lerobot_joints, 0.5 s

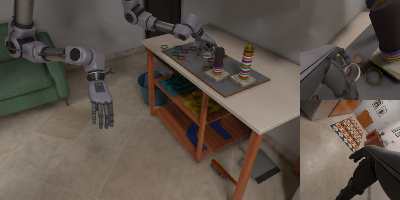R joints -28 12 126 158 72 -147, 299 -288 766, -8 -23 -97, 89 -46 3, 96, tips 15 -12 123, 26 105 124, 5 106 125, -16 106 122, -40 102 103. L joints -6 14 91 -17 -62 58, 427 433 735, 0 0 -100, -66 -75 -1, 28, tips 16 -17 108, 23 -75 110, 5 -44 67, -12 -41 60, -27 -39 54. Torso joints 468. Base. Camera 855 -779 1363, -45 66 -59, 84 54 -4
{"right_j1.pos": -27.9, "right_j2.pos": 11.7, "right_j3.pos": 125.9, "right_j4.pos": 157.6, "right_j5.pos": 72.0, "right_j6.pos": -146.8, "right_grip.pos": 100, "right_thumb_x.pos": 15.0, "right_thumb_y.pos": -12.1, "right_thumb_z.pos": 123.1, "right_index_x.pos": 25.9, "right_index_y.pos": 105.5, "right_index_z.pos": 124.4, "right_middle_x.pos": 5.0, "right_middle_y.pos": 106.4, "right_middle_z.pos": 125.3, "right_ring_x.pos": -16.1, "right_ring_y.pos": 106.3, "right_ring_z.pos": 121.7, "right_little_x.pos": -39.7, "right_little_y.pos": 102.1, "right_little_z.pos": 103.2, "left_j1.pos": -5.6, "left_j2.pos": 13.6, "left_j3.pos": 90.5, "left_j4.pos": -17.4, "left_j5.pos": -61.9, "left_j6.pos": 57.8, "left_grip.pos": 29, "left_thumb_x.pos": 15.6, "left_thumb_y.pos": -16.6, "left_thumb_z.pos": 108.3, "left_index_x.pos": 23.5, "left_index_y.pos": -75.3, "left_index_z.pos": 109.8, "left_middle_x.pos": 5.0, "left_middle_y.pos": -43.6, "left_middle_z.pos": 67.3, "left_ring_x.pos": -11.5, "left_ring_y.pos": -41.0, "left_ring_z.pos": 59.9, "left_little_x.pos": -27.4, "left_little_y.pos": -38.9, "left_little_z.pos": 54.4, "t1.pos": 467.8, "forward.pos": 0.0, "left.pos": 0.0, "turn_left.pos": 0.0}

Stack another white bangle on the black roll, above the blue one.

{"right_j1.pos": -27.9, "right_j2.pos": 11.7, "right_j3.pos": 125.9, "right_j4.pos": 157.7, "right_j5.pos": 72.0, "right_j6.pos": -146.8, "right_grip.pos": 100, "right_thumb_x.pos": 15.0, "right_thumb_y.pos": -12.0, "right_thumb_z.pos": 123.1, "right_index_x.pos": 25.9, "right_index_y.pos": 105.4, "right_index_z.pos": 124.4, "right_middle_x.pos": 5.0, "right_middle_y.pos": 106.3, "right_middle_z.pos": 125.3, "right_ring_x.pos": -16.1, "right_ring_y.pos": 106.2, "right_ring_z.pos": 121.8, "right_little_x.pos": -39.7, "right_little_y.pos": 102.0, "right_little_z.pos": 103.2, "left_j1.pos": 3.2, "left_j2.pos": 8.9, "left_j3.pos": 100.8, "left_j4.pos": -19.0, "left_j5.pos": -79.3, "left_j6.pos": 49.3, "left_grip.pos": 14, "left_thumb_x.pos": 16.3, "left_thumb_y.pos": -20.2, "left_thumb_z.pos": 107.6, "left_index_x.pos": 23.6, "left_index_y.pos": -71.7, "left_index_z.pos": 109.0, "left_middle_x.pos": 5.0, "left_middle_y.pos": -43.6, "left_middle_z.pos": 67.2, "left_ring_x.pos": -11.4, "left_ring_y.pos": -41.0, "left_ring_z.pos": 59.9, "left_little_x.pos": -27.2, "left_little_y.pos": -38.9, "left_little_z.pos": 54.3, "t1.pos": 467.8, "forward.pos": 0.1, "left.pos": -0.1, "turn_left.pos": 0.0}
